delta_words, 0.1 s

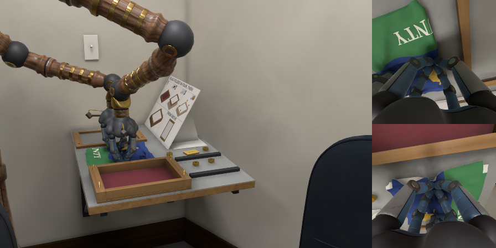R -248 567 1404, 0 100 1, -84 0 53, 6, tips 0 -12 178, 13 1 179, 0 14 178, -13 1 179. L -302 567 1540, 0 100 0, -71 0 70, 10, tips 0 12 180, 12 -3 180, -1 -18 177, -13 -2 180. Base. Camera 587, 0 29 96, 100 -1 0

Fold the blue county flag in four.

R right 1 down 3 close 6t500522486i467499477m500470479r533499477 L down 2 tipaway 0 close 10t500474483i468502476m501528482r535502476 B500500500
